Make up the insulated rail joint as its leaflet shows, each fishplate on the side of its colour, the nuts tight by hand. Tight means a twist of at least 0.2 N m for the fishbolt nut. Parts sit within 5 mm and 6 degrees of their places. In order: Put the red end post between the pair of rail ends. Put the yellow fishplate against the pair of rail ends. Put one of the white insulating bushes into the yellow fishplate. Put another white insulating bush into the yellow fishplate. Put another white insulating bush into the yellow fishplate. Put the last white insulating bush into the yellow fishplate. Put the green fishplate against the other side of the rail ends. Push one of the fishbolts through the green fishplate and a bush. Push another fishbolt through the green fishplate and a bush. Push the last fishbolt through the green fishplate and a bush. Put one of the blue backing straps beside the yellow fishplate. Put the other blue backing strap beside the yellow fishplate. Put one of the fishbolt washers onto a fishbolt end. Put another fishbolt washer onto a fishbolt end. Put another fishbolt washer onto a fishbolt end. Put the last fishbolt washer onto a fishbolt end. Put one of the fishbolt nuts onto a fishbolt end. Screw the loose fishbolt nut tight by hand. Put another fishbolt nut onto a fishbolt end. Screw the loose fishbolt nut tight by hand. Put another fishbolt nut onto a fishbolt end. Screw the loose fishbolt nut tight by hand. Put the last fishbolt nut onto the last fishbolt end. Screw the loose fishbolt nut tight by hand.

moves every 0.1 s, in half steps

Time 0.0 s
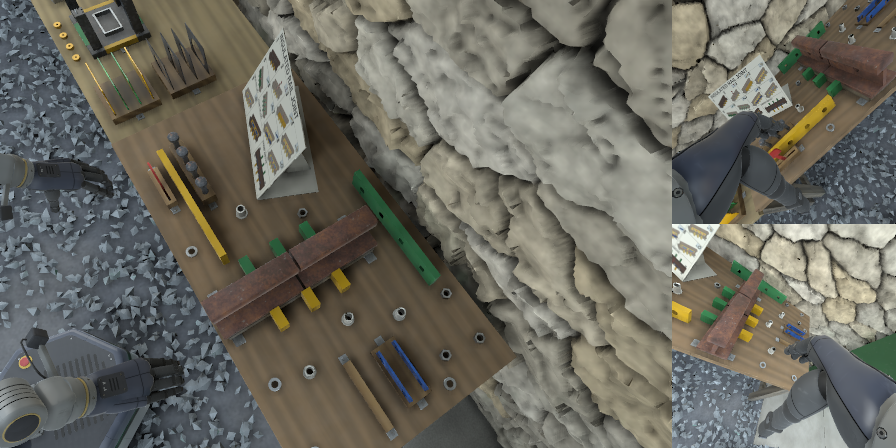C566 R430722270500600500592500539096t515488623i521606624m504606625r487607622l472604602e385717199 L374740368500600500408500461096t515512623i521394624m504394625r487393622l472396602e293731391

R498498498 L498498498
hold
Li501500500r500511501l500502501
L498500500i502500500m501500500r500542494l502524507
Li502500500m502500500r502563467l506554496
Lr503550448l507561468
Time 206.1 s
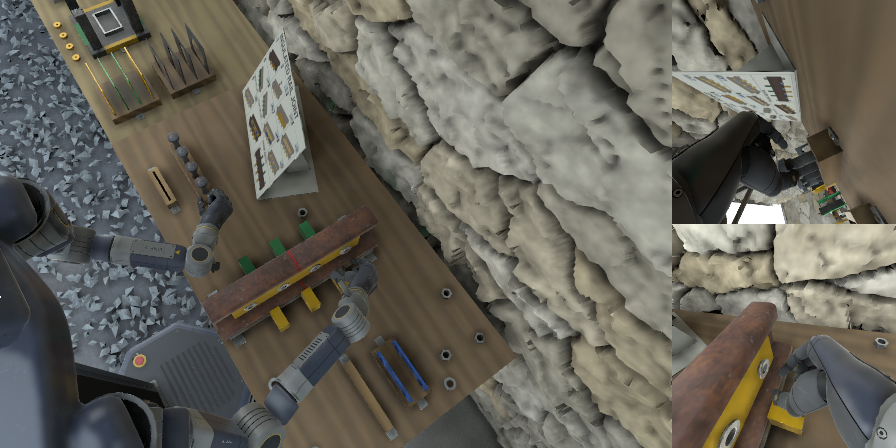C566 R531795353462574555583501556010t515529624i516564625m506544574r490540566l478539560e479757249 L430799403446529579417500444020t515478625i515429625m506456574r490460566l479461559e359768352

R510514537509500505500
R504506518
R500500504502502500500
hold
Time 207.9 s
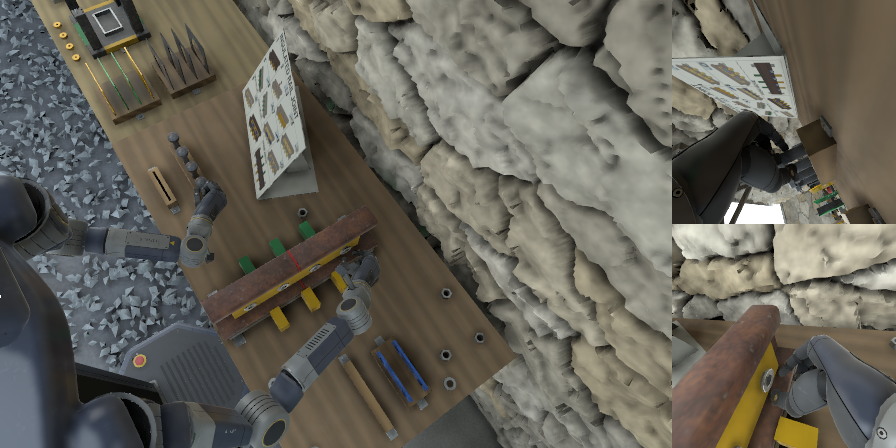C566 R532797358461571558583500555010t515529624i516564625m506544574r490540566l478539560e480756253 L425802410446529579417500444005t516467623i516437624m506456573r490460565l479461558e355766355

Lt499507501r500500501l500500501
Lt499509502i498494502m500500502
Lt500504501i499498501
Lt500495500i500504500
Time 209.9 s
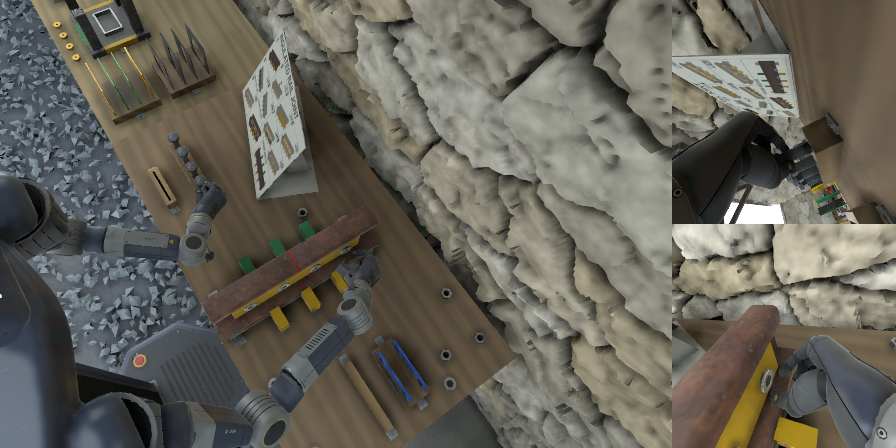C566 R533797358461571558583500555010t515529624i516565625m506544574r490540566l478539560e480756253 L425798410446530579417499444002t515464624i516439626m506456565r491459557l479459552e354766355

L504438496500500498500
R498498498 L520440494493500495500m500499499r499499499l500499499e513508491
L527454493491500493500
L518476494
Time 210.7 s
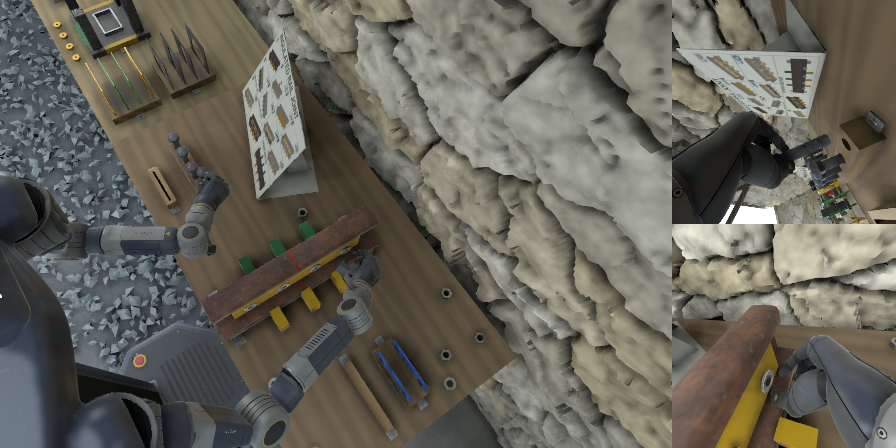C566 R533797358461571558583500555010t515529624i516565625m506544574r490540566l478539560e480756253 L429786409447535578417500444002t515464624i516439626m506455563r490458556l478458551e357767353

Le503508466
Le506510459
Le506510461
Le507508465
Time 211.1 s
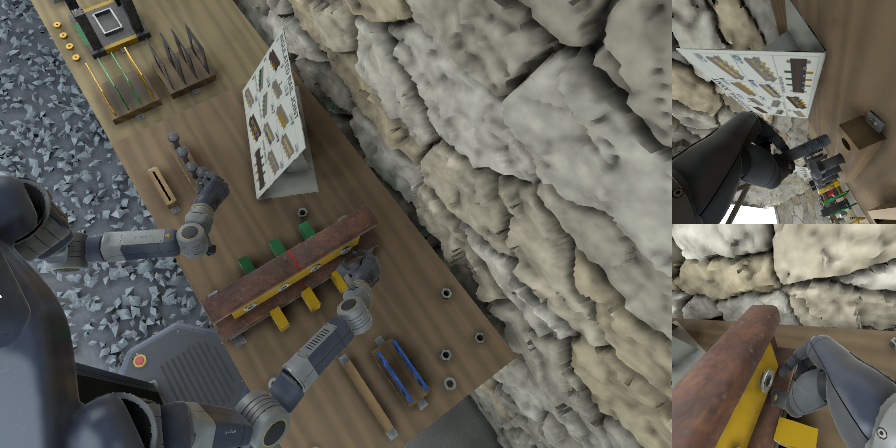C566 R533797358461571558583500555010t515529624i516565625m506544574r490540566l478539560e480756254 L429786409447535578417500444002t515464624i516439626m506455563r490458556l478458551e357769346

Le507506469
Le507506473
hold
hold
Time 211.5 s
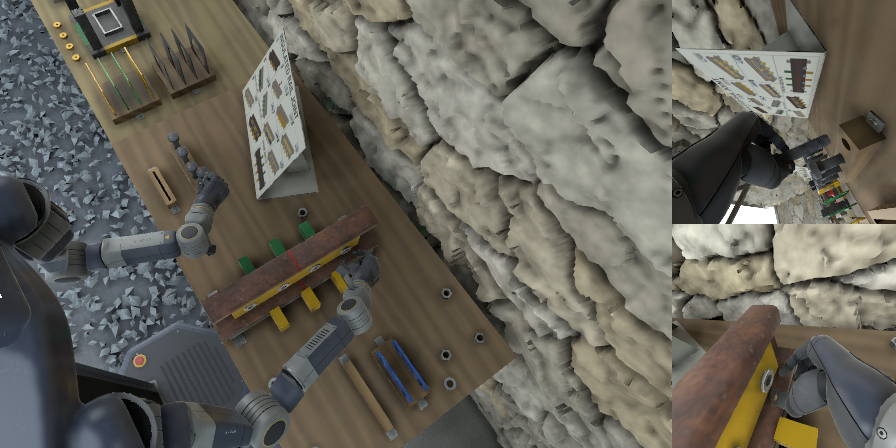C566 R533797358461571558583500555010t515529624i516565625m506544574r490540566l478539560e480756253 L429786409447535578417500444002t515464624i516439626m506455563r490458556l478458551e358770341

L521494494491502495500
L547488489483502488500
L573482483476500482500
L592478479470500479500
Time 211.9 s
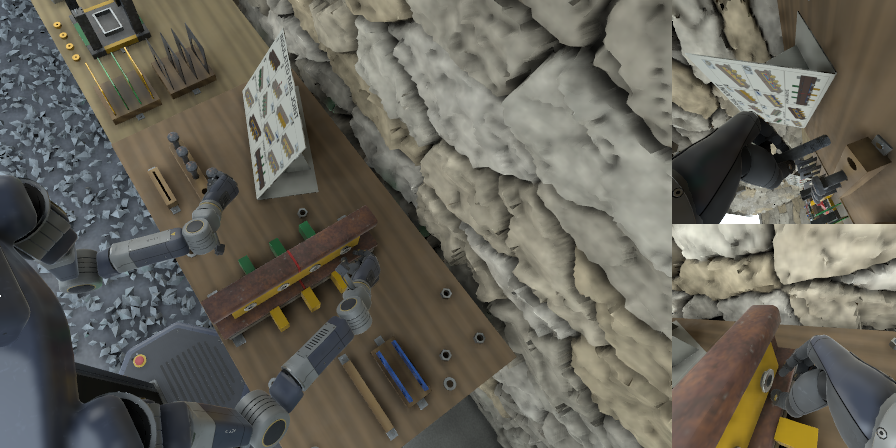C566 R532797358461571558583500555010t515529624i516564625m506544574r490540566l478539560e480756253 L436785408450545574417500444002t515464624i516439625m506455563r490458556l478458551e369772333

L600476478467500475500
L600476478467502475500
L599478480465502475500
L599476480465502475500
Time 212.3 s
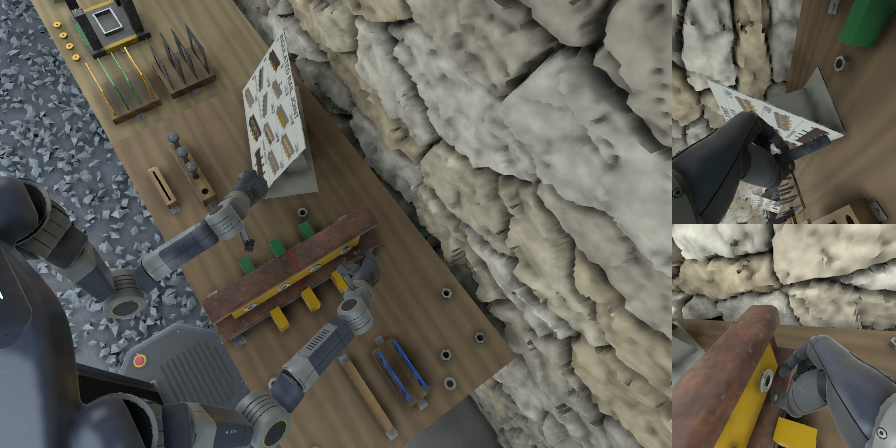C566 R533797358461571558583500555010t515529624i516564625m506544574r490540566l478539560e480756253 L462781402462573557417500444002t515464624i516439625m506455563r490458556l478458551e397768321

L599476480467502475500
L599476482467502473500
L599478482467502473500
L599478482467502475500
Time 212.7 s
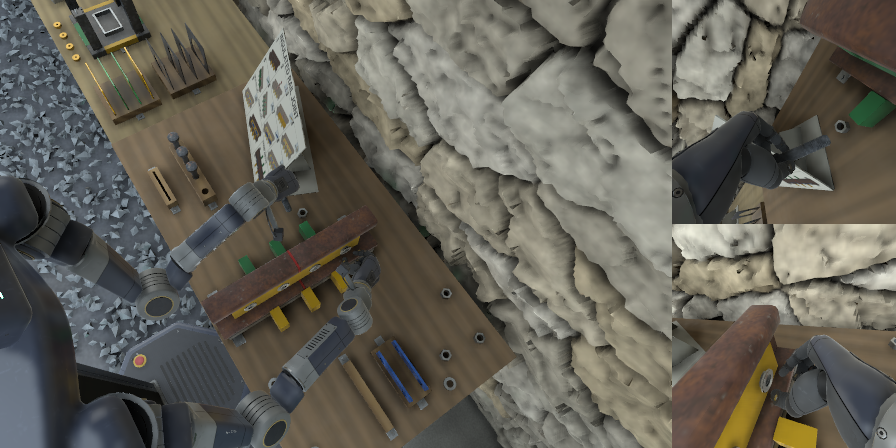C566 R533797358461571558583500555010t515529624i516564625m506544574r490540566l478539560e480756253 L482778398476589539417501445002t515464624i516439625m506455563r490458556l478458551e418758320

L597478482465502475500e575438511
L593480483467500475500
L575484485474500478500
L551488489481500486500
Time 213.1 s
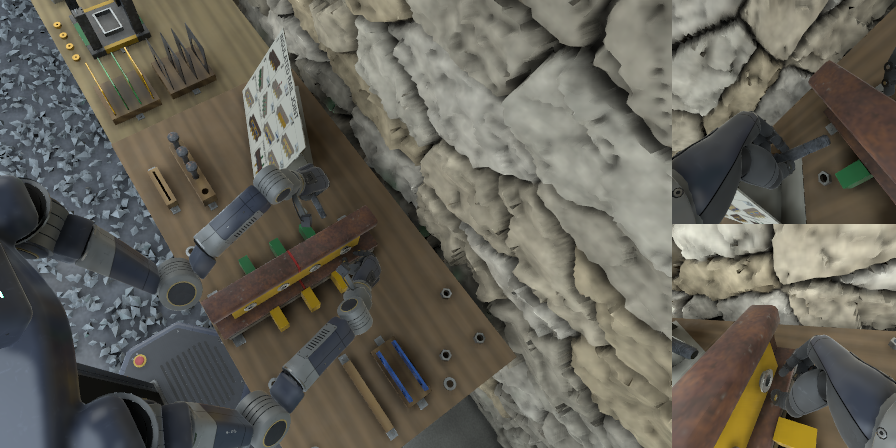C566 R533797358461571558583500555010t515529624i516565625m506544574r490540566l478539560e480756253 L506774393494599513416502445002t515464624i516439625m506455563r490458556l478458551e432746323

L523492494489500493500
L506494497498500496500
hold
L496498498
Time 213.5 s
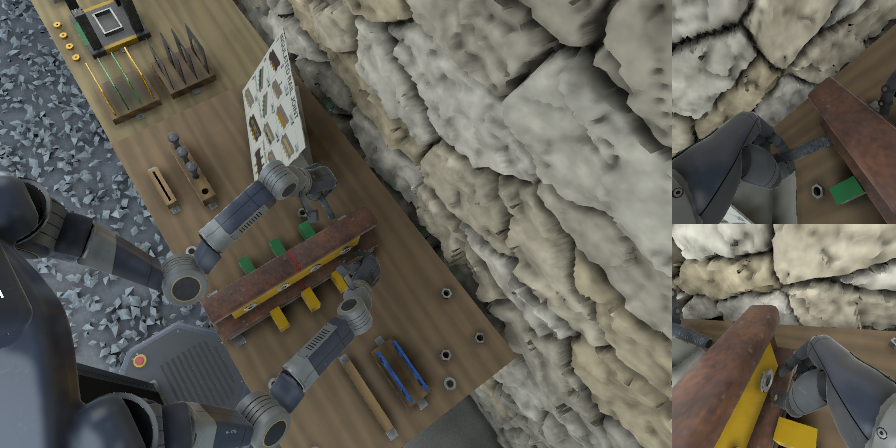C566 R533797358461571558583500555010t515529624i516565625m506544574r490540566l478539560e480756253 L510773392497600508417502445002t515464624i515439625m506455563r490458556l478458551e434744324

hold
hold
L496498500
L494498501
hold
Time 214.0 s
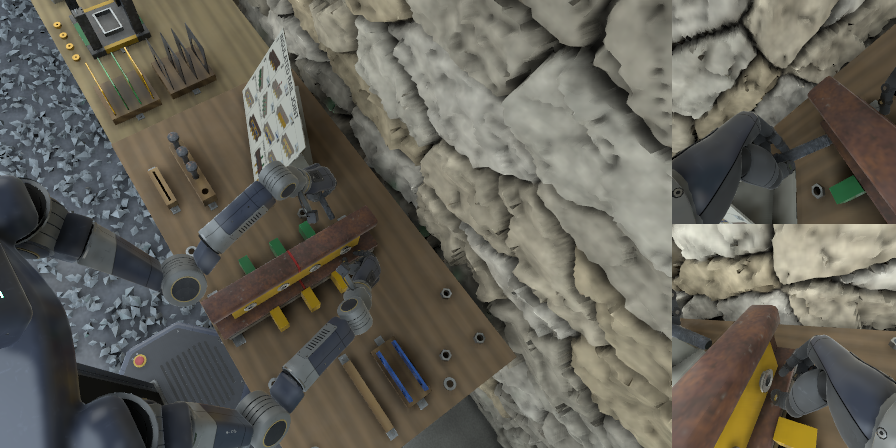C566 R533797358461571558583500555010t515529624i516565625m506544574r490540566l478539560e480756253 L509773392497600509417503445002t515464624i515439625m506455563r490458556l478458551e434744324

hold
hold
R493498507 L498512498498500498500
R487498515 L498528498496500498500
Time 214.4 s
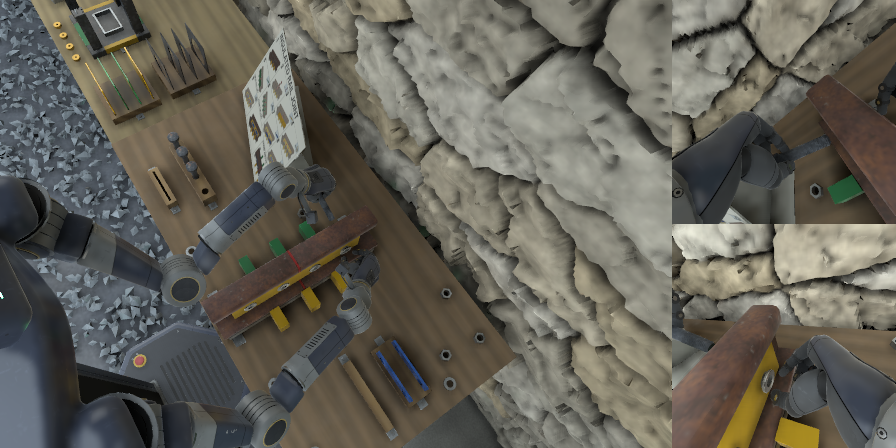C566 R532797359461571559583500555010t515529624i516565625m506544574r490540566l478539560e480756254 L509776392498600508417502445002t515464624i515439625m506455563r490458556l478458551e433744324

R486500518 L498546498494500499500t506462479i509543474r500499500
R485500516 L500556498492500499500
R489498509 L500558496490500497500
L501550494489500495500
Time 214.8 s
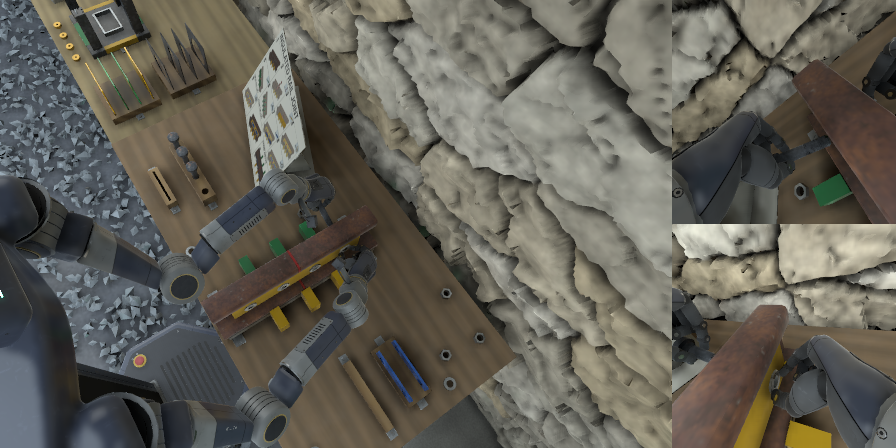C566 R530797362461571558583500555010t514529624i515565625m506544574r490540566l478539560e480756255 L510788391499600501417500445002t515464624i516439626m506455563r490457556l478458550e431747325

Rt501500500 L501534492489500493500e500502504
R496498500 L503518490487500491500
L503506494489500491500
Ri499500500 L502502498491500493500
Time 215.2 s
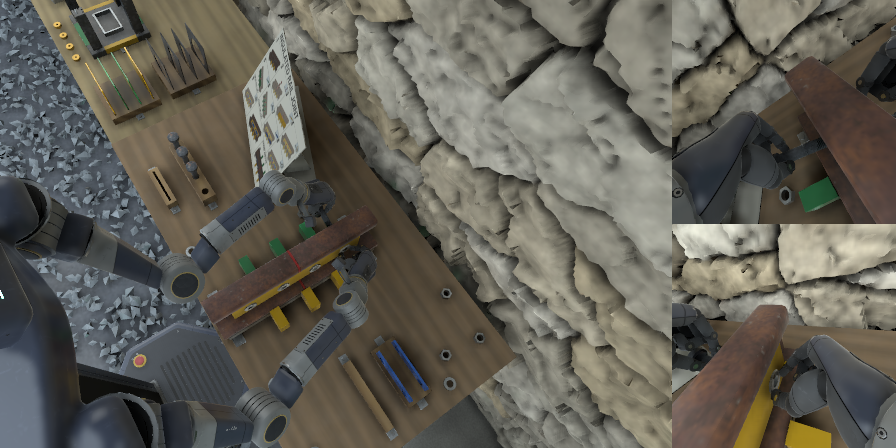C566 R530797362461571558583500555010t515529624i515565625m506544574r490540566l478539560e480756255 L511793389505600492417500445002t515464624i516439626m506455563r490457556l478458550e431748326

L498504496489500493500
L494506497487500491500
Rt501500500 L496508498485500489500
L500508498485500489500
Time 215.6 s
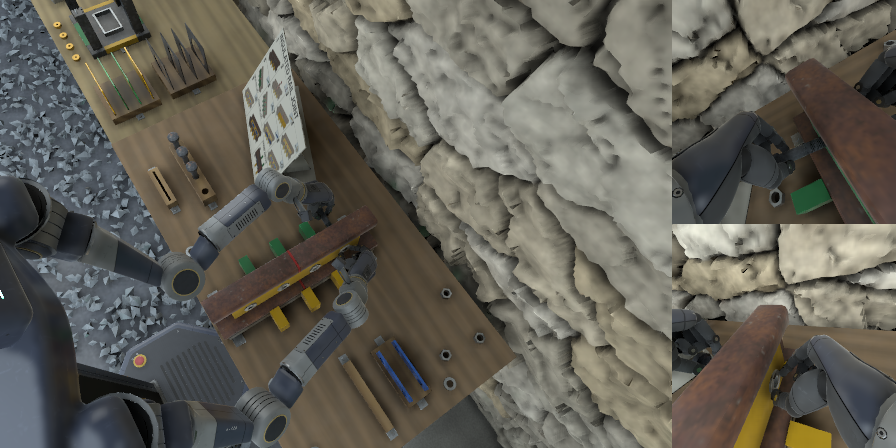C566 R530797362461571558583500555010t515529624i515565625m506544574r490540566l478539560e480756255 L512795388511598482417500445002t515464624i516439626m506455563r490457556l478458550e431748327

L502506496487500491500
L499504494489500493500
hold
Ri500501500
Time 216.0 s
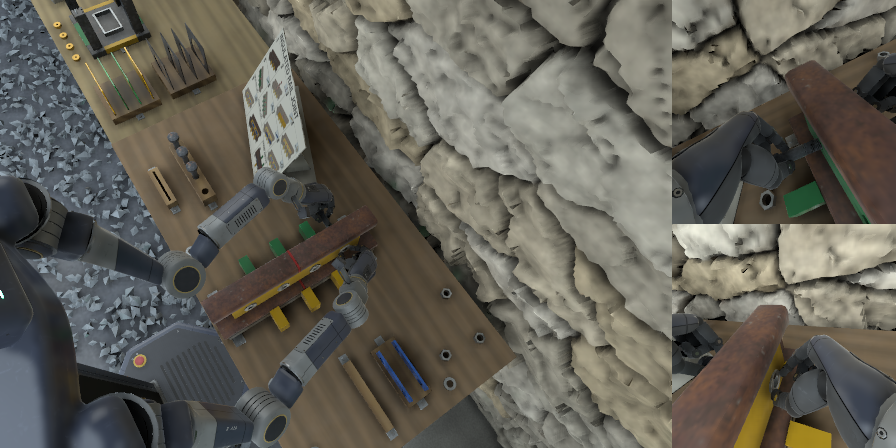C566 R530797362461571558583500555010t515529624i515565625m506544574r490540566l478539560e480756255 L512796387515596476417499445002t515464624i516439626m506455563r490457556l478458550e431748328

Rt502500500 L498496500500500498500
hold
hold
L498498498498500498500
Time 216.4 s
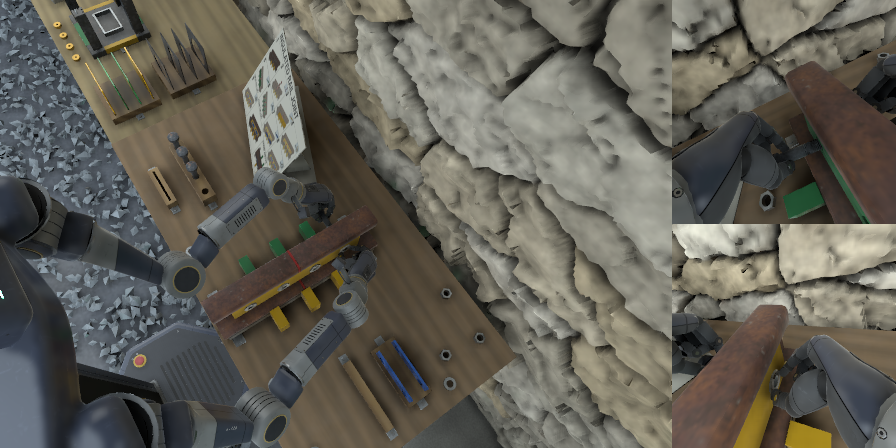C566 R530797362461571558583500555010t515529624i515565625m506544574r490540566l478539560e480756255 L513796387516596476417500445002t515464624i516439626m506455563r490457556l478458550e431748328

L500502496496500496500
Rt501501500 L501502494493500495500
L503502490491500495500
L507502485494500497500
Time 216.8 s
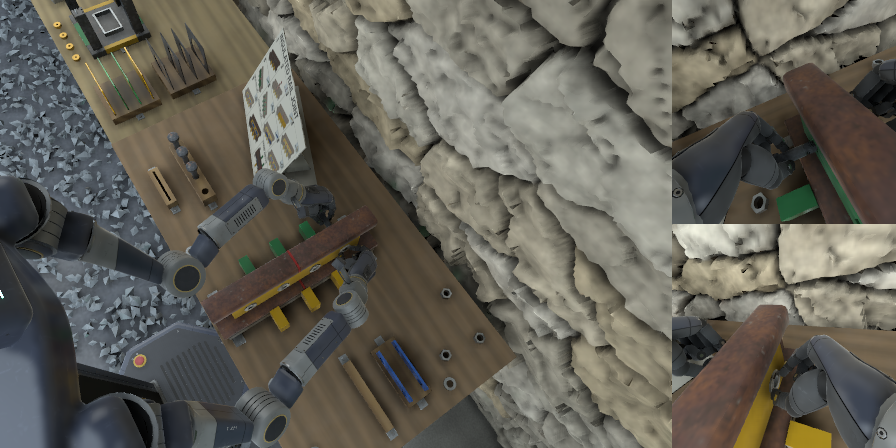C566 R530797362461571558583500555010t515529624i515565625m506544574r490540566l478539560e480756255 L514797385519594471417500445002t515464624i516439626m506455563r490457556l478458550e431749328

L510500481496500496500
L514496475
L515496470
L514496475
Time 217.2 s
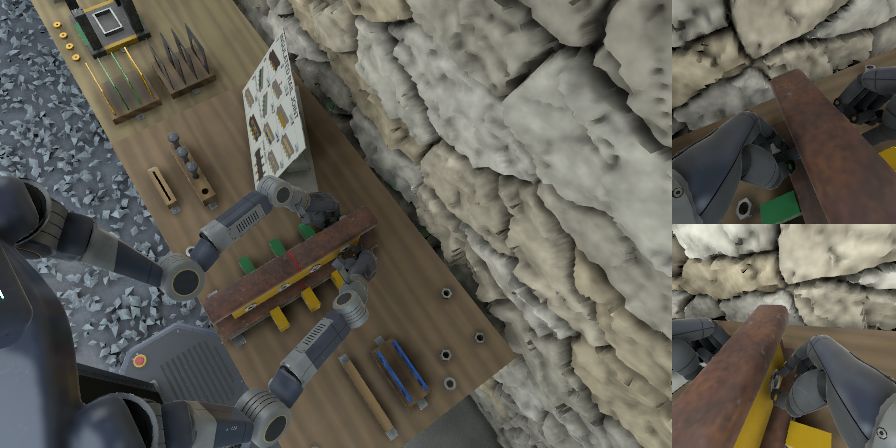C566 R530797362461571558583500555010t515529624i515565625m506544574r490540566l478539560e480756255 L518797380520593470417500445002t515464624i516438626m506455563r490457556l478458550e430748326

L510496483
Rt501500500 L503496492
hold
hold
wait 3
